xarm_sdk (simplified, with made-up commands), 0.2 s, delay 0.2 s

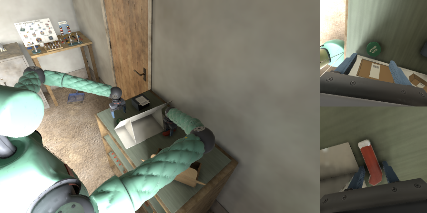R 874 23 33, 0 0 -100, -30 -96 0, 48. L 691 385 115, 0 0 -100, 98 -19 0, 86. Base. Camera 118 -488 1135, 57 46 -68, 66 -75 4
right.set_servo_cartesian([874.4, 22.9, 33.1, 179.8, 0.2, -17.2])
right.set_gripper_position(370)
left.set_servo_cartesian([691.4, 384.6, 115.2, -180.0, -0.1, 79.2])
left.set_gripper_position(667)
base.move(0.0, 0.0, 0.0)

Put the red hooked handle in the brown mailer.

right.set_servo_cartesian([873.9, 22.9, 27.5, 180.0, 0.1, -17.4])
right.set_gripper_position(316)
left.set_servo_cartesian([691.2, 384.6, 115.4, -180.0, -0.1, 79.2])
